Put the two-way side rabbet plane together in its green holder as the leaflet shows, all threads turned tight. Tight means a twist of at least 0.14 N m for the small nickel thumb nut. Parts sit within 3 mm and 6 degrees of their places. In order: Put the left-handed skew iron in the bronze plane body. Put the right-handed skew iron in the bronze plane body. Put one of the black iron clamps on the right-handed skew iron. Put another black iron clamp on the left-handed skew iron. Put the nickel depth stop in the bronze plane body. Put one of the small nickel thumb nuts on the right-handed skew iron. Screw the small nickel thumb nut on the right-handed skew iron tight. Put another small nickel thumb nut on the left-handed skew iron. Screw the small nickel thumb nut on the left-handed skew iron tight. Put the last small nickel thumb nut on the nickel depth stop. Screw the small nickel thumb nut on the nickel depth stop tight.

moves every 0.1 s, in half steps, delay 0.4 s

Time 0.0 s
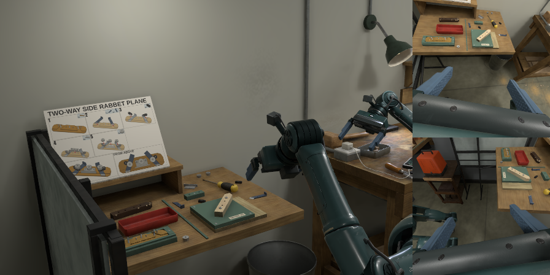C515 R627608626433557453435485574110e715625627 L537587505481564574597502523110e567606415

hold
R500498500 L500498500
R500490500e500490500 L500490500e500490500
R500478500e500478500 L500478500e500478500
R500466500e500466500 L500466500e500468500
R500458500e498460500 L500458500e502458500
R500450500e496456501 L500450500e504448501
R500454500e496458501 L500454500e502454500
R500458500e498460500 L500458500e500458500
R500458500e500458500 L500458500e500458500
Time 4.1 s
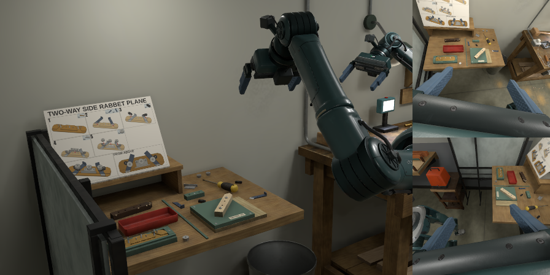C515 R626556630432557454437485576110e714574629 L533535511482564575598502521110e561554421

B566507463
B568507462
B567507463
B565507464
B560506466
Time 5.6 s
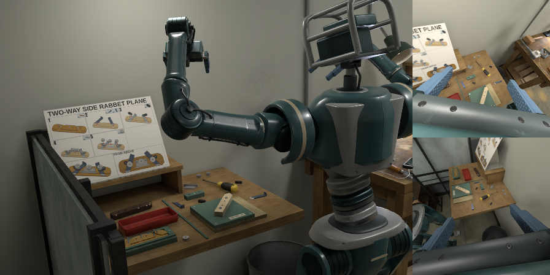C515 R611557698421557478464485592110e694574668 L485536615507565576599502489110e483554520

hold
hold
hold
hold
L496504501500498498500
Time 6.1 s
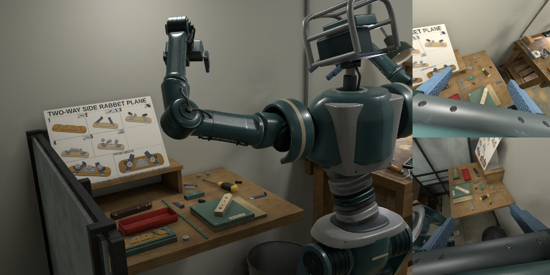C515 R611556698421557478464485592110e694573668 L485536615507564576599502489110e483554520

L492514499497496496500
L486524501495494495500
L480536502494490491500
L474548503492486487500
L470558504491484483500e492532501
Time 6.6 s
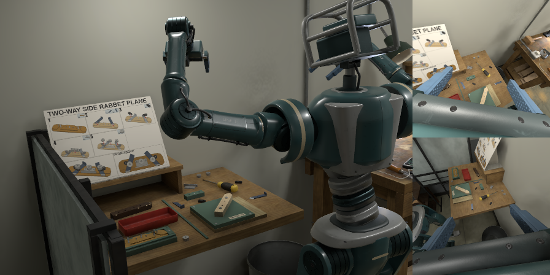C515 R611556698421557478464485592110e694573668 L485536615507564576599502489110e483554520

L471568505488482482500e492536501
L473580509487480482500e491540506
L476592513484478481500
L481598516482478479500
L489606518480480477500
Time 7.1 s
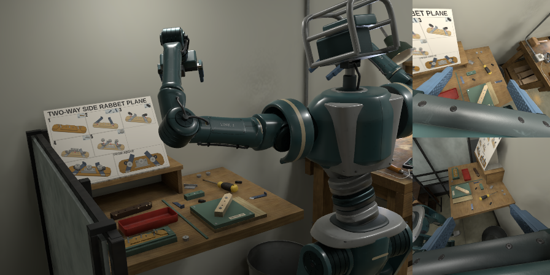C515 R611556698421557478464485592110e694573668 L479547615506568573600491500110e481561521

L500612524480480479500e487556527
L514614530478480480500e487566539
L529612535476482482500e488560547
L541614537477484484500e493560550
L554610539477486488500e496558554
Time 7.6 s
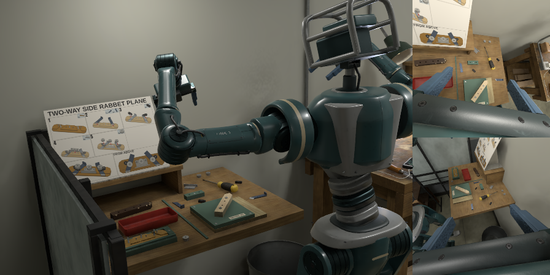C515 R611556698421557478464485592110e694574668 L473571619507578563594474521110e478573524

L565604543478490492500e497552562
L577596545479492496500e499544569
L585586543480494500500e504544575
L593576542482496503500e506538578
L599568539487498506500e511532581
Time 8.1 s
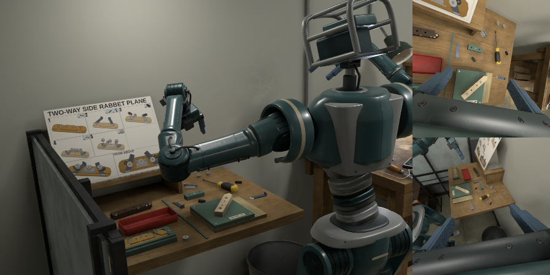C515 R611556698421557478464485592110e694573668 L482602628512588547584466542110e476589536

L600558534490498512500e511520581
L601548528494500513500e515514583
L598540523499502514500e519510580
L591534518501504516500e520504576
L586526515503504518500e522498575
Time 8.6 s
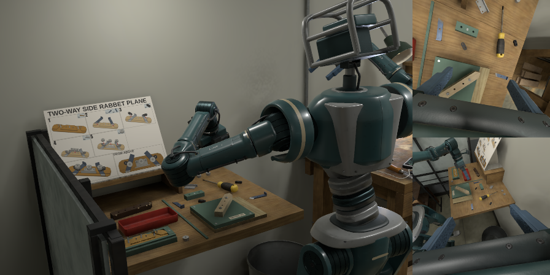C515 R611556698421557478464485592110e694573668 L505625640509594532582475552110e477600557

L581522509507504517500e526494573
L574518505509506517500e527492566
L565514502511506516500e525488560
L559510499513506514500e525482556
L550508497512506512500e523482549
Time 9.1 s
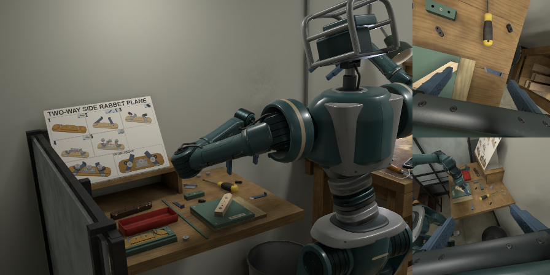C515 R611556698421557478464485592110e694573668 L530635646495595530585489551110e482602578

L542508496512506512500e524484544
L536506495510506510500e521482539
L529504495510506508500e518486531
L522502496509504506500e515488524
L516502497507504505500e512490518
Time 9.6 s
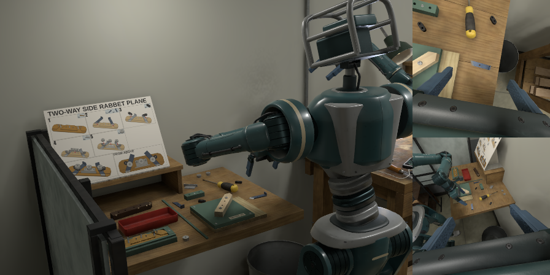C515 R611556698421557478464485592110e694574668 L547639646483590540589497546110e489599594

L512502498e508492513
L508502499502502502500e505496507
hold
hold
hold
